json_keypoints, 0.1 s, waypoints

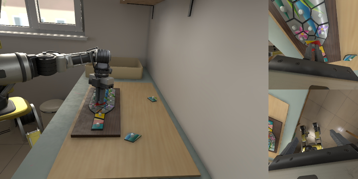R 320 -118 331, 0 0 -100, 0 -100 0, 110. L 287 363 78, 3 -12 -99, 96 26 0, 11. Base. Camera 856 -6 431, -63 67 -39, 70 71 7
{"right": {"points": [320.0, -118.2, 451.1, 320.0, -53.2, 331.1, 320.1, -183.2, 331.2]}, "left": {"points": [283.6, 377.5, 197.5, 302.1, 367.3, 78.4, 271.8, 359.0, 78.5]}, "base": [0.0, 0.0, 0.000]}

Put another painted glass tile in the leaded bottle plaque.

{"right": {"points": [320.3, -118.1, 451.5, 320.3, -53.0, 331.5, 320.3, -183.0, 331.5]}, "left": {"points": [345.9, 325.6, 198.5, 359.1, 313.3, 79.4, 339.5, 309.0, 79.4]}}
